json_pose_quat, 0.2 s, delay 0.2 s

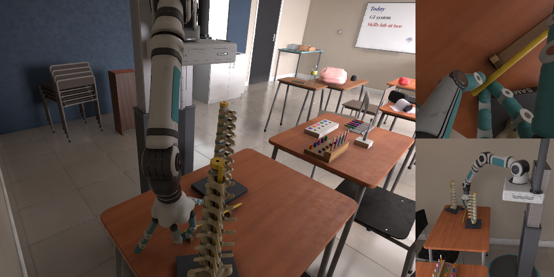R 566 -293 46, -2 19 -98, 99 12 0, 8, tips 0 -12 147, 109 -36 133, 7 10 147, -7 9 148, -106 -34 135. Base. Camera 985 -530 574, -72 54 -44, 58 81 5
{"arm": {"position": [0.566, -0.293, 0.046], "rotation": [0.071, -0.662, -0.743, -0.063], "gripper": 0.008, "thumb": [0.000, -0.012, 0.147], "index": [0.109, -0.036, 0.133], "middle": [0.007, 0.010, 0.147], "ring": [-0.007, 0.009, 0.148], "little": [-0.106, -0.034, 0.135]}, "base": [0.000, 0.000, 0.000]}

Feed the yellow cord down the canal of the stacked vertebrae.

{"arm": {"position": [0.565, -0.280, 0.098], "rotation": [0.066, -0.663, -0.744, -0.057], "gripper": 0.000, "thumb": [0.000, -0.008, 0.146], "index": [0.109, -0.035, 0.133], "middle": [0.005, 0.008, 0.146], "ring": [-0.004, 0.005, 0.146], "little": [-0.110, -0.035, 0.132]}}
